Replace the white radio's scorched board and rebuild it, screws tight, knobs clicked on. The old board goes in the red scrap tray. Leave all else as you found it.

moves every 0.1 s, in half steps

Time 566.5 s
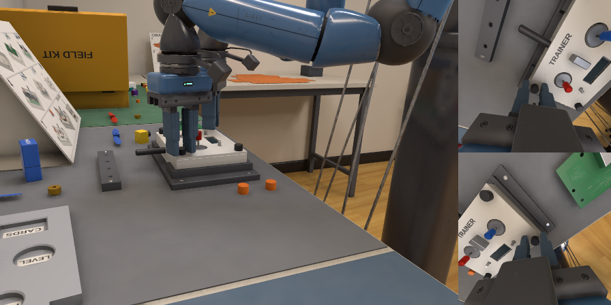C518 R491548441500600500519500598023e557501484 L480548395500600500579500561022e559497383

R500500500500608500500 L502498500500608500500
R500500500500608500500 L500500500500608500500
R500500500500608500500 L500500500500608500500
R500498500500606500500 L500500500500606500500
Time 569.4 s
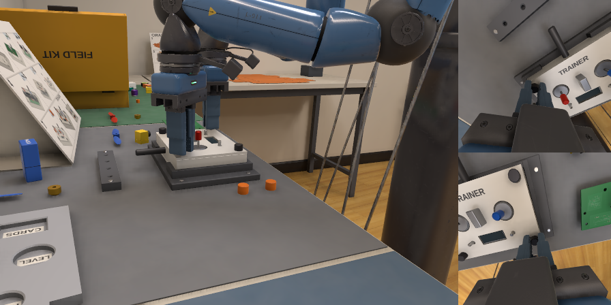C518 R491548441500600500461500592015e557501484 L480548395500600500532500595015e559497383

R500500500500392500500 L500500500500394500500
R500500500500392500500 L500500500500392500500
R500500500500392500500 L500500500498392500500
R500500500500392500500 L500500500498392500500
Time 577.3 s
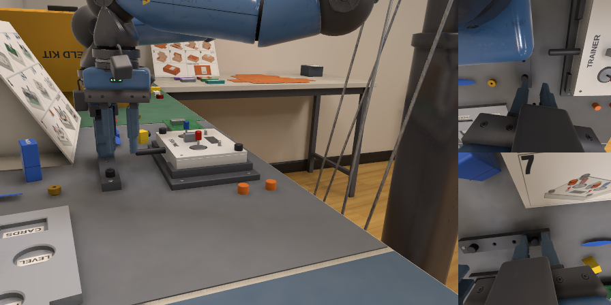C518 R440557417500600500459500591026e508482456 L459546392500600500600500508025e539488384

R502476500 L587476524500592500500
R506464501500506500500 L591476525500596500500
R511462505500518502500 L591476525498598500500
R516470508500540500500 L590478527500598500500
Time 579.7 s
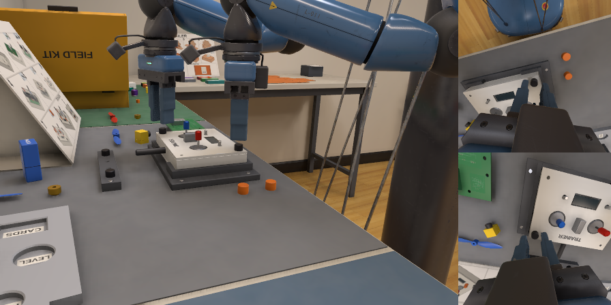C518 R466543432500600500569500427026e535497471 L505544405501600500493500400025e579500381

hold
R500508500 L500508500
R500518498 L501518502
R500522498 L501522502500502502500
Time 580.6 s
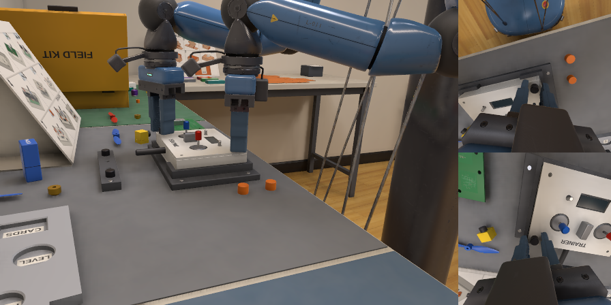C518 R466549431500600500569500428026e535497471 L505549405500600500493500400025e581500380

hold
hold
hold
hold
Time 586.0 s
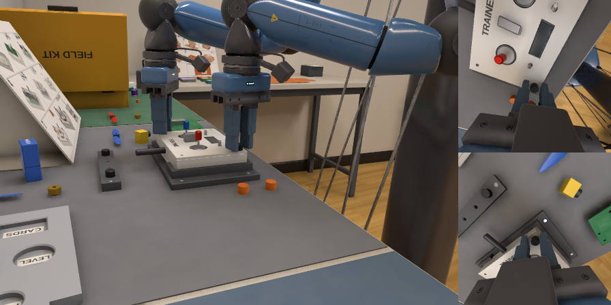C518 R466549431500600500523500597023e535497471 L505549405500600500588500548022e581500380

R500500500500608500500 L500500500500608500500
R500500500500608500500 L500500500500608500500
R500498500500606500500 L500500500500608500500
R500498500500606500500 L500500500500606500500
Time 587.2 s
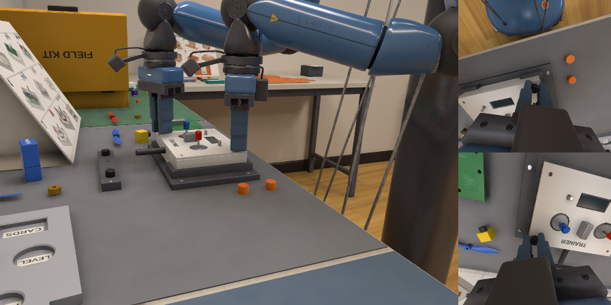C518 R466549431500600500569500428014e535497471 L505549405500600500493500400015e581500380

hold
L500500500500500500500
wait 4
R502496500
hold
hold
R500496500500454500500 L500500500500454500500
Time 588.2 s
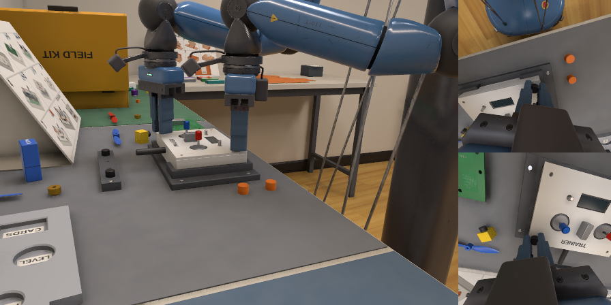C518 R466549432500600500573500432014e535497471 L505549405500600500498500400015e581500380

R500496500500408500500 L500500500500408500500
R500496500500396500500 L500500500500394500500
R500498500500394500500 L500500500500392500500
R500498500500392500500 L502500500500392500500
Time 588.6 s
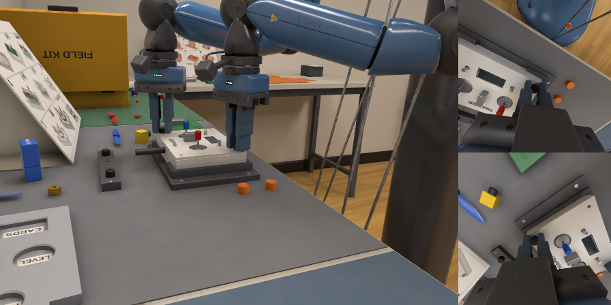C518 R466549431500600500600500495014e535497471 L505549405500600500564500423015e580500380

R500498500500392500500 L502500500500394500500
R500498500500392500500 L502500500500392500500
R500496500500392500500 L502500500500392500500
R498496500500392500500 L502500499500394500500
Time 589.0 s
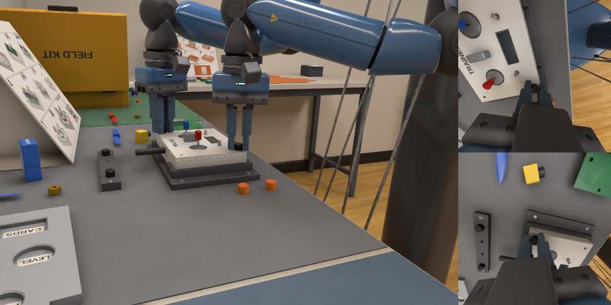C518 R466549431500600500563500578014e535497471 L505549405500600500600500505015e580500380

R498498500500394500500 L500500498500392500500
R498498500500394500500 L500500498500392500500
R498498500500392500500 L502500499500392500500
R498498500500392500500 L502500499500392500500
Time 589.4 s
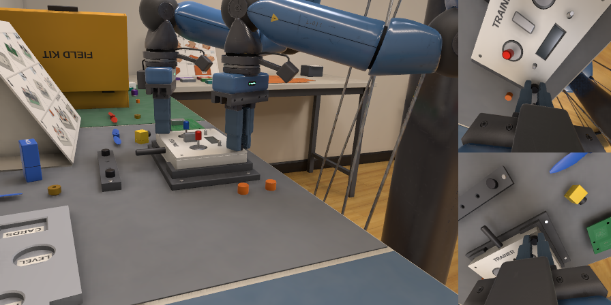C518 R466549432500600500486500599014e535497471 L505549405499600500564500577015e581500380

R496498499500392500500 L500500500500394498500
R497498497500392500500 L500500500500394498500
R497498497500394502500 L500500500500392500500
R497498497498392501500 L500500500500392500500
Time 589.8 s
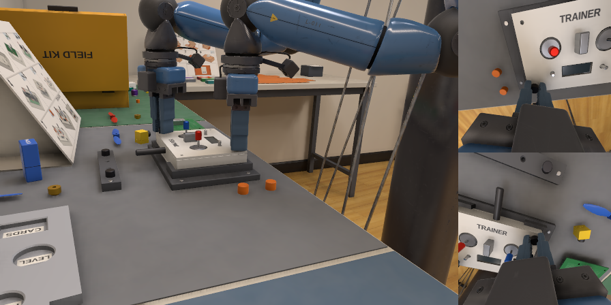C518 R466549432500600501417500556014e535497471 L505549405500600500486500599015e580500380

R499498496498392500500 L500500500500392500500
R499498496498392500500 L500500500500392500500
R499498496498392500500 L500500500500392500500
R499498496498392500500 L500500500500392500500
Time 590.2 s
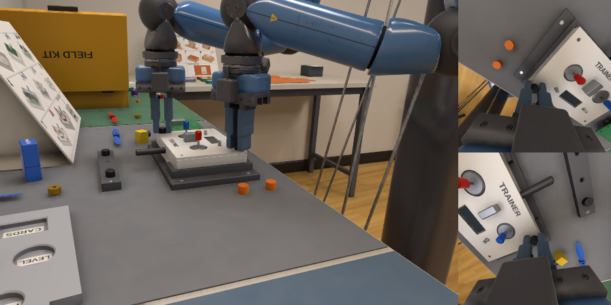C518 R466549432500600501403500477014e535497471 L505549405500600500418500557015e580500380

R501498496498392500500 L500500500500394500500
R501498496498392500500 L500500500500392500500
R501498496499392498500 L500500500500392500500
R503498497499392498500 L500500500500392500500
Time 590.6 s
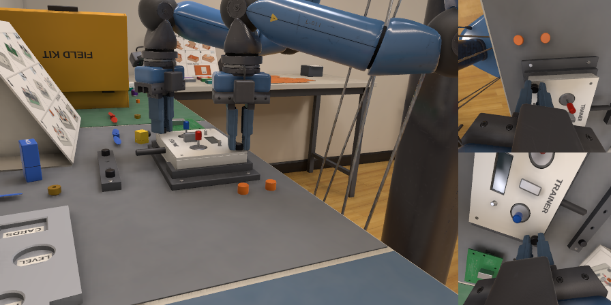C518 R466549432500600500451500413014e535497471 L505549405500600500402500478015e580500380

R503498497500392500510 L500500500500392500510
R503498497500392500508 L500500500500392500508
R503498497500408498500 L500500500500408500500
R502498499500484498500 L500500500500484500500
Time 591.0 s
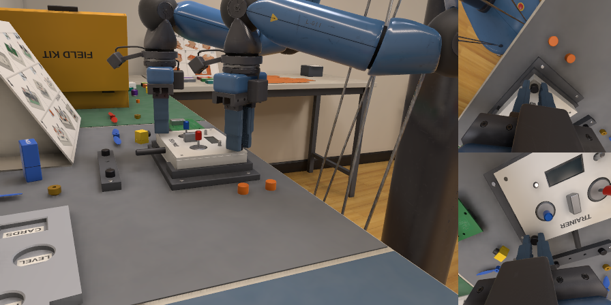C518 R466549432500600500517500401014e535497471 L505549405500600500438500421025e580500380

R502498499500566500500 L500500500500566500500
R502498499500602500500 L500500498500602500500
R502500499500608498500 L502500499500608500500
R502500500500608500500 L502500500500608500500
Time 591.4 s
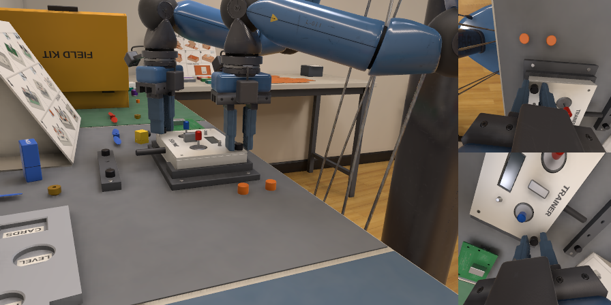C518 R466549431500600500445500416022e535497471 L505549405500600500401500485023e580500380

R501500502500608500500 L500500500500608500500
R500500500500608500500 L500500500500606500500
R500500500500608500500 L500500500500606500500
R500500500500606500500 L500498500500608500500
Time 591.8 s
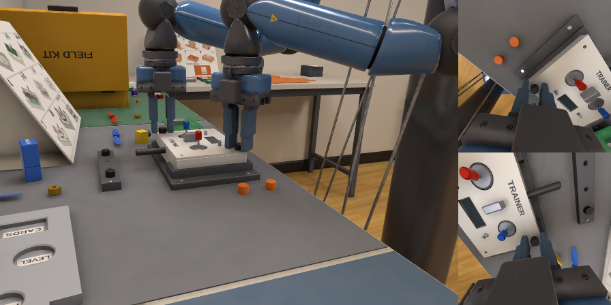C518 R466549431500600500401500484022e535497471 L505549405500600500422500562023e580500380

R500500500500606500500 L500498500500608500500
R500498500500608500500 L500500500500608500500
R500498500500608500500 L500500500500608500500
R500500500500608500500 L500500500500606500500
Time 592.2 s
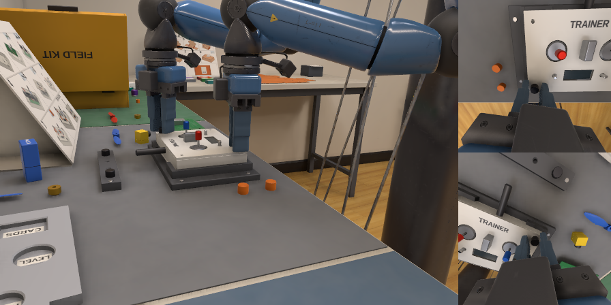C518 R466549431500600500421500562022e535497471 L505549405500600500493500600023e580500380

R500500500500608500500 L500498500500608500500
R500496500500606500500 L502496500500608500500
R502494500500608500500 L502496500500608500500
R502496500500608500500 L500496500500608500500
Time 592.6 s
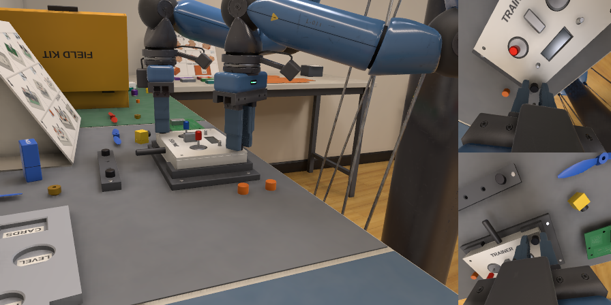C518 R466548431500600500493500600022e535497471 L505548405500600500569500572023e581500380

R500498500500606500500 L500498500500606500500
R500500500500608500500 L500500500500606500500
R500500500500608500500 L500500500500608500500
R500500500500608500500 L500498500500608500500
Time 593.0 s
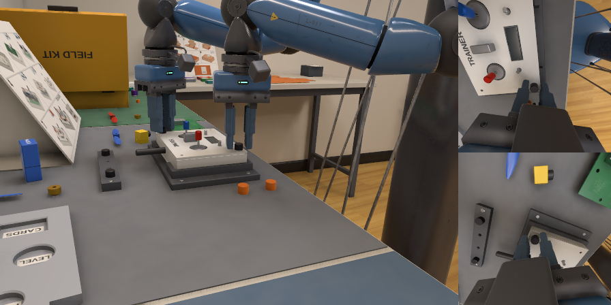C518 R466548431500600500568500573022e535497471 L505548405500600500600500498023e580500380

R500500500500608500500 L500498500500608500500
R500500500500606500500 L500500500500608500500
R500498500500608500500 L500500500500608500500
R500498500500608500500 L500500500500606500500
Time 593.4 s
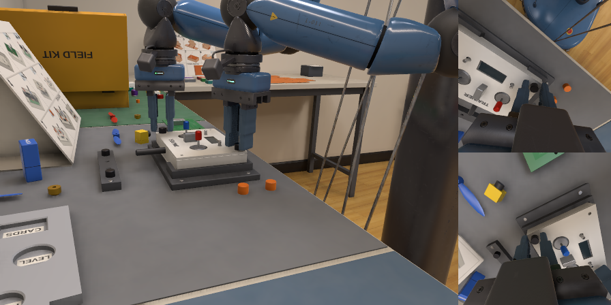C518 R466548431500600500600500499022e535497471 L505548405500600500566500425023e580500380

R500500500500608500486 L500500500500606500485
R500500500502608500500 L500500500500608500500
R500500500502600500500 L500500500500600500500
R500500500500560502500 L500498500500562500500
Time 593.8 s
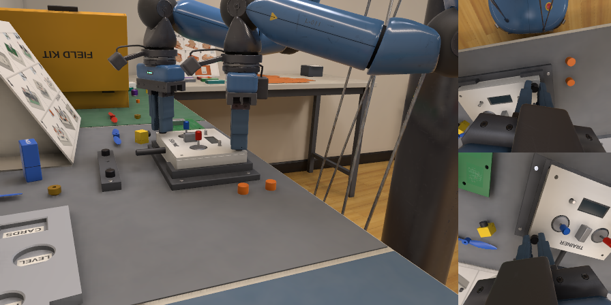C518 R466548431500600500572500431015e535497471 L505548405500600500497500400014e580500380

R500500500500520502500 L500498500500522500500
R502500500500504500500
hold
hold
hold
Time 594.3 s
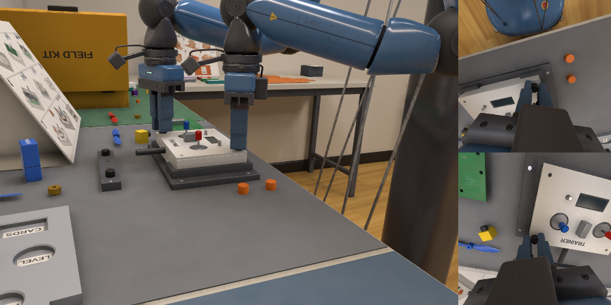C518 R466548431500600500569500428015e535497471 L505548405500600500493500400014e580500380

R500500500500454500500 L500498500500454500500
R500500500500408500500 L500498500500408500500
R500500500500394500500 L500498500500394500500
R500500500500392500500 L500500500500392500500
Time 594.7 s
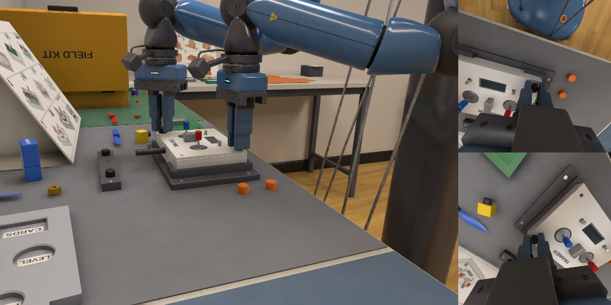C518 R466548431500600500599500485015e535497471 L505548405500600500555500416014e580500380

R500500500500392500500 L500500500500392500500
R500500500500392500500 L500500500500392500500
R500500500500392500500 L500500500500392500500
R500500500500392500500 L500500500500392500500
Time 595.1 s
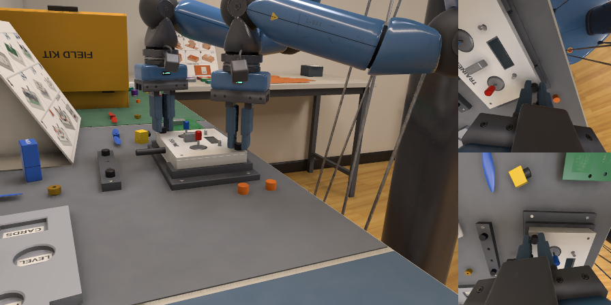C518 R466548431500600500578500563015e535497471 L505548405500600500599500485014e580500380

R498500500500394500500 L500500500498394500500
R498500500500392500500 L500500500498394500500
R498500500500392500500 L500500500500392500500
R498500500500394500500 L500500500500392500500
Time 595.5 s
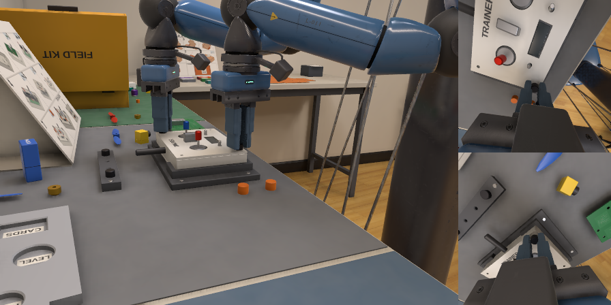C518 R466548432500600500506500600015e535497471 L505548405500600500578500562014e580500380

R498500500500392500500 L500500500500392500500
R498500500500392500500 L500500500500392500500
R499500498500392500500 L500500500500392500500
R499500498500392500500 L500500500500392500500
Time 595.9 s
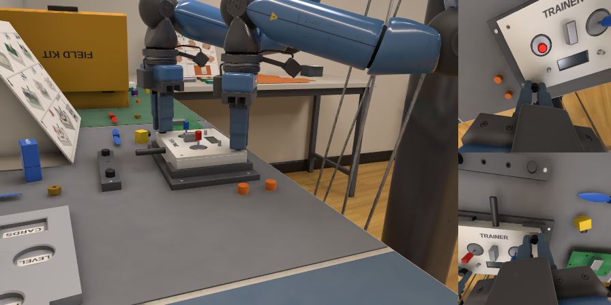C518 R466548432500600501431500572015e535497471 L505548405500600500507500600014e580500380

R499500498498392500500 L500500500500392500500
R499500498498392500500 L500500500500392500500
R499500498500392500500 L500500500500394500500
R499500496500392500500 L500500500500392500500
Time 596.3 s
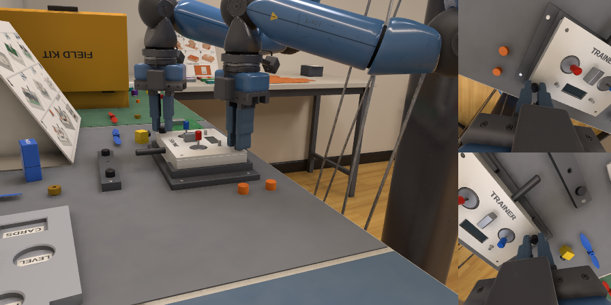C518 R466548432500600501400500498015e535497471 L505548405500600500432500573014e580500380

R501500496498392500500 L500500500500392500500
R501500496498392500500 L500500500500392500500
R501500496498392500500 L500500500500392500500
R501500496498392500500 L500500500500392500500
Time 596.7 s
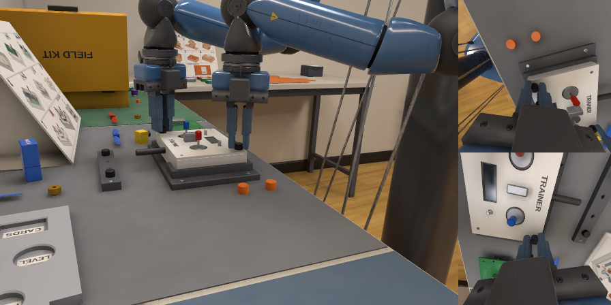C518 R466548432500600500427500432015e535497471 L505548405500600500400500509014e580500380

R501500496498392500500 L500500500500394500500
R502500499500392500510 L500500500500394500510
R502500499500392500508 L500500500500392500508
R502500499499408498500 L500500498500406500500
